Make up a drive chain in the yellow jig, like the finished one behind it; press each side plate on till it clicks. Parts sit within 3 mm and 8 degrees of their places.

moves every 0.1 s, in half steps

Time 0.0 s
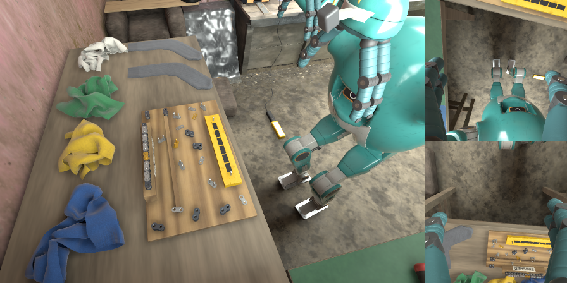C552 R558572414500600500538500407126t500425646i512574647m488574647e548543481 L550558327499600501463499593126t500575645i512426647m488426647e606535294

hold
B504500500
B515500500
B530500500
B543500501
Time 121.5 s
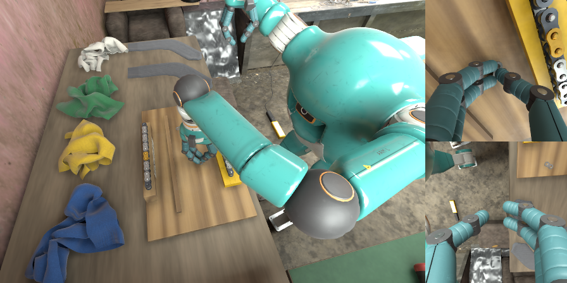C552 R518582411500600500402500478018t500482645i512517646m488517647e507554478 L491631337504600499596496472000t500507646i512494647m488494647e536573280

L504462506500494500500
L521446523500478502500
L540446542500458504500
L552464556500442504500
L557488562500438504500e501468518
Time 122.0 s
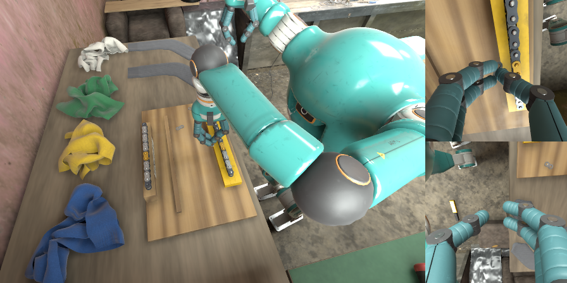C552 R518582411500600500402500478018t500482645i512517646m488517647e507554478 L500619347501600501600499506000t500507646i512494647m488494647e537566282

L542506544500454502500e499478516
L523514523500474500500
L508512510
hold
L500500500
hold
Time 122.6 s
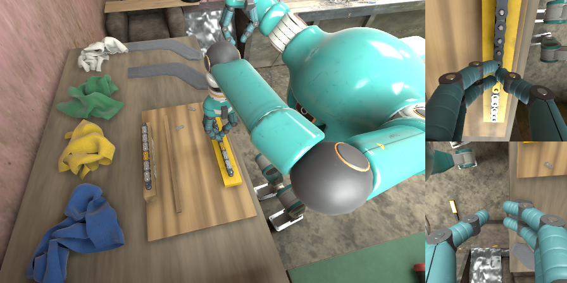C552 R518582411500600500402500478018t500482645i512517646m488517647e507553478 L504621352501600501597499523000t500507646i512494647m488494647e537563285

hold
L500502500
L500504500
L500506500
L500506500
L500506500
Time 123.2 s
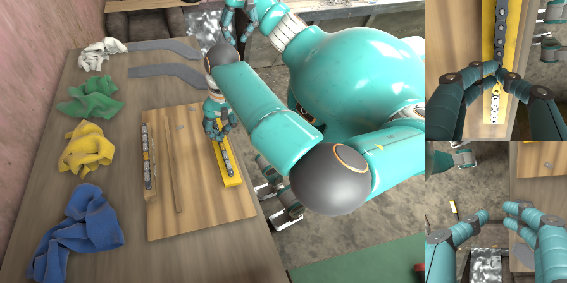C552 R518582411500600500402500478018t500482645i512517646m488517647e507553478 L504622352501600501597499522000t500507646i512494647m488494647e537564284

L500504500
hold
L500502500
hold
hold
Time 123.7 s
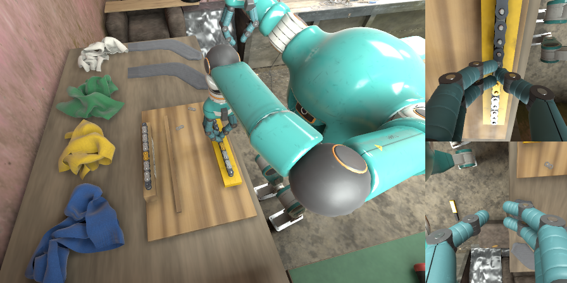C552 R518582411499600500402499478018t500482645i512517646m488517647e507553478 L504623352501600501597499522000t500507646i512494647m488494647e537564284

L500510500
L500518500
L500524500
L500530498500500500500
L500532498
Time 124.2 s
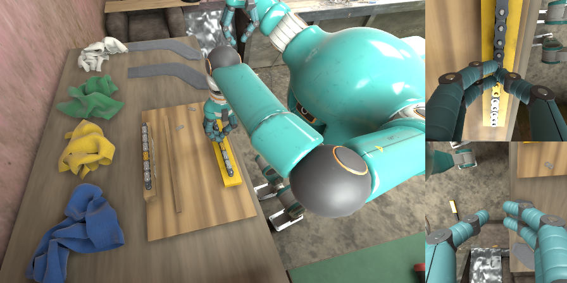C552 R518582411499600500402499478018t500482645i512517646m488517647e507553478 L504623352499600501597500522000t500508646i512494646m488494646e537565284

L500534498
hold
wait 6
L498522498t500495498m500504499
L498510498t500498498i500501499m500501499
L500504498t500503500i500496500m500497500
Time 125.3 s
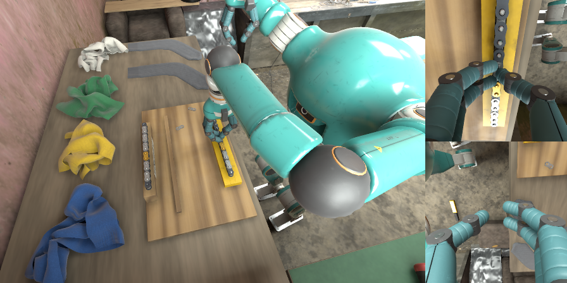C552 R518582411499600500402499478018t500482645i512517646m488517647e507554479 L504623352500600501597500522000t500508645i512494646m488494646e536565284

L500496498500498500500t500506500i500494500m500494500
L494486502500490500500t500506501i500493501m500493501
L486478507500478500500t500505501
L477482513500458500500t500502500i500498500
L465492520500440498500m500499500e491484530
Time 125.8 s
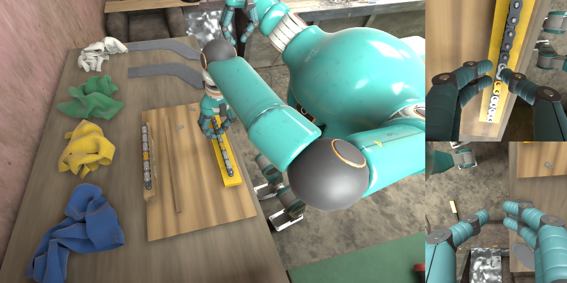C552 R518582411499600500402499478018t500482645i512517646m488517647e507553478 L502620353500600501592499539009t500514646i512487647m488487647e536563287

L457498522502426498500
L455500524502420500500
L455500526500418500500
L453502526500418500500
L453502524502416500500
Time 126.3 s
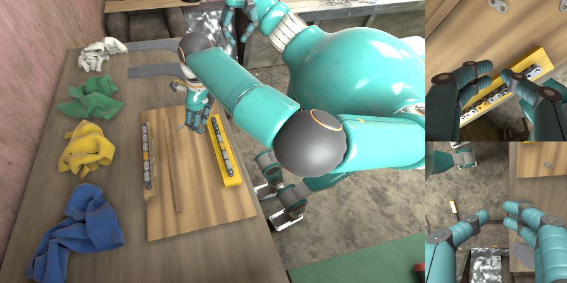C552 R518582411499600500402499478018t500482645i512517646m488517647e507553478 L489620360501600502542498591010t500514645i512488646m488487647e532561298

L455500524502416500500e490492544
L455500524502418500500
L455500524502418502500
L457504524502422502500
L461510520500432500500
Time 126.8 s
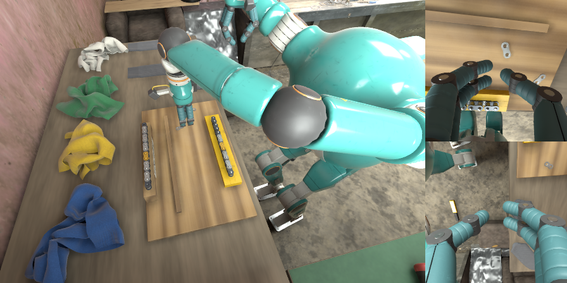C552 R518582411499600500402499478018t500482645i512517646m488517647e507553478 L477620367498600504467495594010t500514645i512488646m488487647e529561310

L473518515500450500500
L484524509500468502500
L492516504500484502500
hold
L500500500
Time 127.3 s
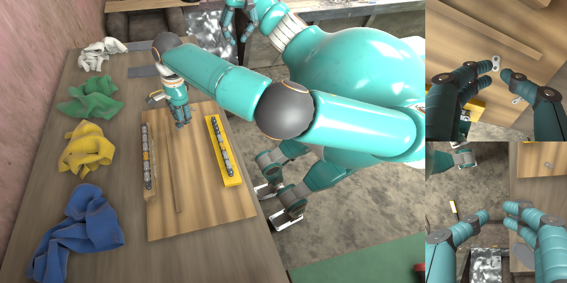C552 R518582411499600500402500478018t500482645i512517646m488517647e507553478 L473624369497600504442495582010t500514645i512488646m488487647e528563315

hold
L500502500
L500516500
L502530500500498500500
L502530498
L500524498
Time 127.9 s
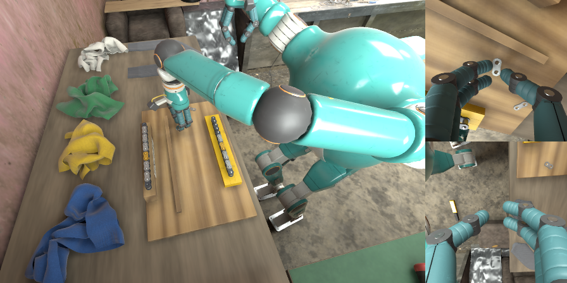C552 R518582411500600500402500478018t500482645i512517646m488517647e507553478 L473629369497600504442495581010t500514645i512488646m488487647e527565314

L500516500
L500508502
hold
L500502500t500496500i500504500m500504500
Lm500505500
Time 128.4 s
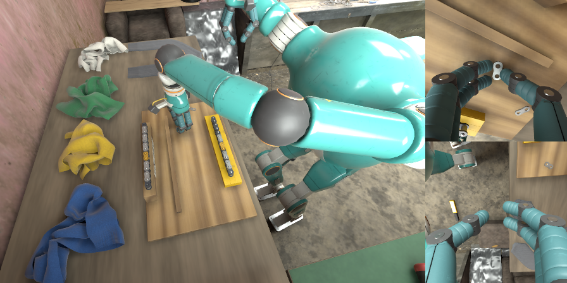C552 R518582411499600500402499478018t500482645i512517646m488517647e507553478 L473631369497600504442495581007t500513645i512489646m488488647e527566314

Lt500496500i500504500
Lt500496500i500505500m500505500
Lt500496500i500505500m500506500
Lt500496500
Lt500499500i500501500m500503499
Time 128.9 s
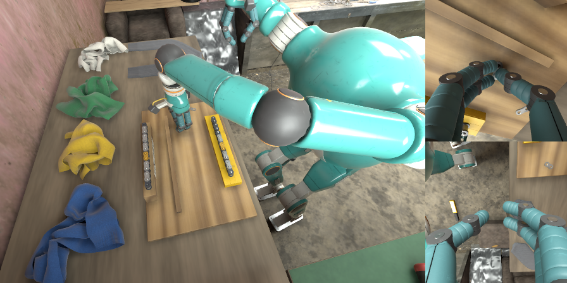C552 R518582411499600500402499478018t500482645i512517646m488517647e507553478 L473630368497600503442495581000t500507646i512494647m488491648e527566314

Lt500496498i500503498m500505497
Lt500495498i500504498m500504498
hold
hold
L510484498500490500500
L522464495500476500500
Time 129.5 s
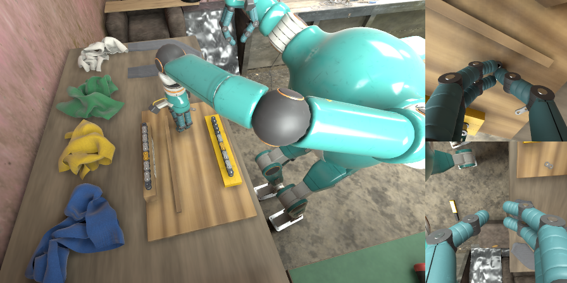C552 R518582411500600500402500478018t500482645i512517646m488517647e508553479 L474630368497600503440495579000t500507646i512494647m488493646e528565313

L540446490500456498500e523444477
L557446484498438498500e529436471
L569462479498424498500e532440463
L575486479500418496500e532450461
L575496479500416496500
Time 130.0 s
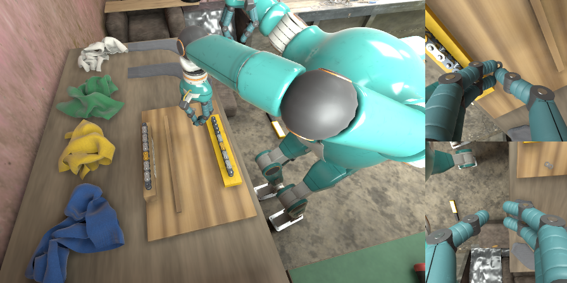C552 R518582411500600500402500478018t500482645i512517646m488517647e508553479 L489619364497600501406497533000t500507646i512494647m488493646e535550304

L571500481500418496500e529468467
L559500483500432496500e519486469
L543502486500450496500e513492475
L524506493500470498500
L510512498
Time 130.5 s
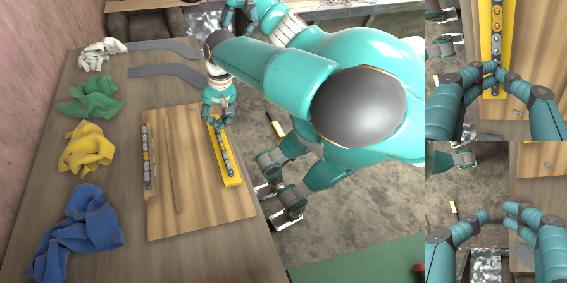C552 R518582411499600500402499478018t500482645i512517646m488517647e507553478 L503620360499600500402499479000t500507646i512494647m488493646e540545297

L502510500500498498500
hold
hold
hold
L500502500
L500504500
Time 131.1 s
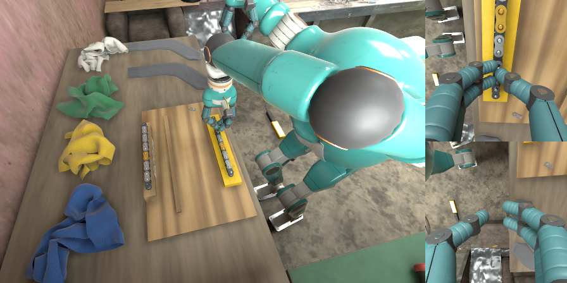C552 R518582411500600500402500478018t500482645i512517646m488517647e507553478 L504621360500600500402500478000t500507646i512494647m488493646e540545297

L500504500
L500504500
L500506500
L500506500
L500506500
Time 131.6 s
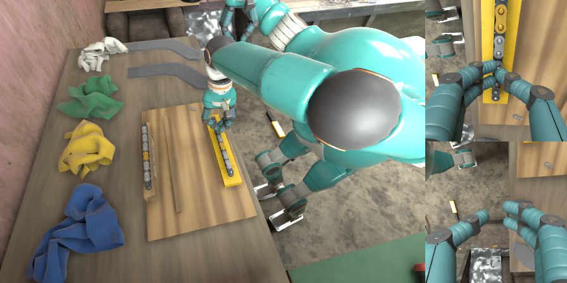C552 R518582411500600500402500478018t500482645i512517646m488517647e507553478 L504623360500600500402500478000t500507646i512494647m488493646e540546297

hold
hold
L500510500
L500518500
L502524500
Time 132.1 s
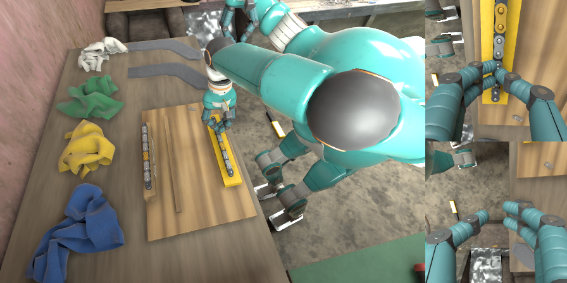C552 R518582411499600500402499478018t500482645i512517646m488517647e507553478 L503623360499600500402499478000t500507645i512494647m488493646e540546297

L502528500
L502532500
L502534500498500498500
L502534500
hold
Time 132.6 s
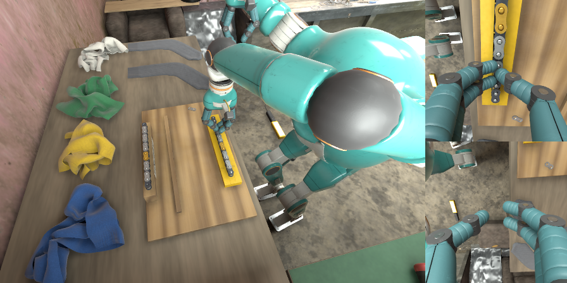C552 R518582411499600500402499478018t500482645i512517646m488517647e507553478 L503624360498600500403498477000t500508645i512494646m488494646e539546297

hold
L500522500t500496498i500503499m500502499
L500510500t500500499i500499500m500499500
L500504500t500505500i500495501m500495501
L500496502t500506501i500494501m500494501
